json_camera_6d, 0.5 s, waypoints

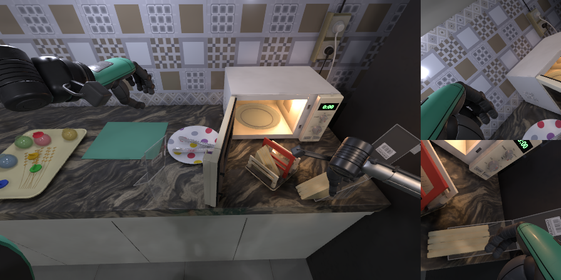R 370 135 527, 22 82 53, 57 -54 61, 45, tips 15 17 124, 24 77 125, 6 77 125, -10 40 66, -21 39 60. L -161 -105 428, 21 32 92, -34 91 -24, 26, tips 15 -27 124, 21 -67 126, 4 -67 125, -12 -68 122, -28 -70 109. Base. Head 8 43. Camera 598, 0 -73 -68
{"right": {"position": [0.370, 0.135, 0.527], "rotation": [-0.790, -0.169, 0.589, 0.574, -0.542, 0.614], "gripper": 0.045, "thumb": [0.015, 0.017, 0.124], "index": [0.024, 0.077, 0.125], "middle": [0.006, 0.077, 0.125], "ring": [-0.010, 0.040, 0.066], "little": [-0.021, 0.039, 0.060]}, "left": {"position": [-0.161, -0.105, 0.428], "rotation": [0.916, 0.268, -0.299, -0.344, 0.908, -0.240], "gripper": 0.026, "thumb": [0.015, -0.027, 0.124], "index": [0.021, -0.067, 0.126], "middle": [0.004, -0.067, 0.125], "ring": [-0.012, -0.068, 0.122], "little": [-0.028, -0.070, 0.109]}, "base": [0.000, 0.000, 0.000], "head": [0.148, 0.747]}

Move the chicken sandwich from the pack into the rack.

{"right": {"position": [0.370, 0.133, 0.530], "rotation": [-0.600, -0.429, 0.675, 0.800, -0.317, 0.509], "gripper": 0.045, "thumb": [0.015, 0.016, 0.124], "index": [0.024, 0.077, 0.125], "middle": [0.006, 0.076, 0.124], "ring": [-0.010, 0.040, 0.065], "little": [-0.021, 0.039, 0.060]}, "left": {"position": [-0.161, -0.105, 0.427], "rotation": [0.916, 0.268, -0.299, -0.344, 0.908, -0.240], "gripper": 0.026, "thumb": [0.015, -0.027, 0.124], "index": [0.021, -0.069, 0.125], "middle": [0.004, -0.068, 0.125], "ring": [-0.012, -0.068, 0.122], "little": [-0.028, -0.069, 0.109]}, "base": [0.000, 0.000, 0.000], "head": [0.158, 0.739]}
